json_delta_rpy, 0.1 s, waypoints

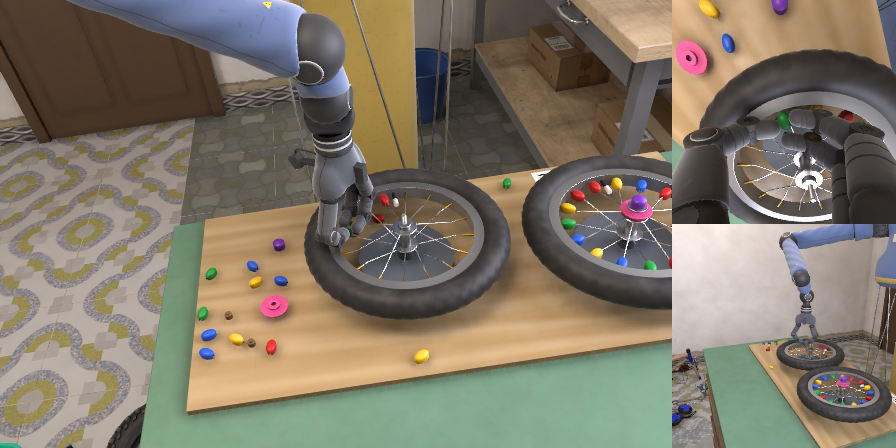R 617 -205 90, 3 1 -100, -75 66 -1, 5, tips 0 -16 159, 15 15 160, -15 8 158. Camera 1359 -313 789, -74 9 -67, 22 97 -11

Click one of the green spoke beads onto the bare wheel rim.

{"arm": {"position": {"x": -1.8, "y": 0.8, "z": -6.0}, "grip": 0.00, "thumb": {"thumb_x": 0.0, "thumb_y": 3.9, "thumb_z": -2.1}, "index": {"index_x": 0.0, "index_y": -7.3, "index_z": -4.0}, "middle": {"middle_x": 0.0, "middle_y": -0.3, "middle_z": -0.2}}}
